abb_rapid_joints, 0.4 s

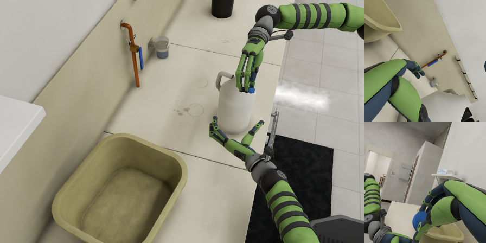R joints 32 51 66 70 9 56 -59, 685 -60 335, -7 67 -74, 33 72 61, 42, tips 15 8 147, 24 65 144, 6 65 144. L joints 30 62 55 110 -18 -30 37, 693 -60 175, 18 -98 -4, -98 -19 7, 118, tips 15 35 137, 23 -118 140, 6 -118 140. Torso joints 474. Camera 652 682 1039, 19 -61 -77, -95 -31 0
T_ROB_R: MoveAbsJ [32.2,51.0,66.1,70.3,8.8,56.4,-59.2], vmax, fine, tool0;
T_ROB_R: g_MoveTo 42.3;
T_ROB_R: Set_thumb [14.7,7.8,146.5];
T_ROB_R: Set_index [23.6,65.4,144.4];
T_ROB_R: Set_middle [5.7,64.8,144.0];
T_ROB_L: MoveAbsJ [29.9,62.0,54.7,109.7,-17.7,-29.6,36.5], vmax, fine, tool0;
T_ROB_L: g_MoveTo 118.1;
T_ROB_L: Set_thumb [15.4,35.5,136.8];
T_ROB_L: Set_index [22.8,-117.8,139.9];
T_ROB_L: Set_middle [5.7,-118.0,139.8];
Set_torso [474.3];

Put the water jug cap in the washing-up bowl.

T_ROB_R: MoveAbsJ [40.2,57.9,74.8,81.4,17.4,43.6,-64.8], vmax, fine, tool0;
T_ROB_R: g_MoveTo 27.7;
T_ROB_R: Set_thumb [16.0,23.9,148.3];
T_ROB_R: Set_index [21.9,53.4,140.9];
T_ROB_R: Set_middle [5.7,57.8,141.5];
T_ROB_L: MoveAbsJ [39.6,56.7,65.0,110.1,-14.1,-12.0,46.3], vmax, fine, tool0;
T_ROB_L: g_MoveTo 113.9;
T_ROB_L: Set_thumb [15.6,27.7,141.1];
T_ROB_L: Set_index [22.7,-98.2,143.9];
T_ROB_L: Set_middle [5.7,-98.1,143.8];
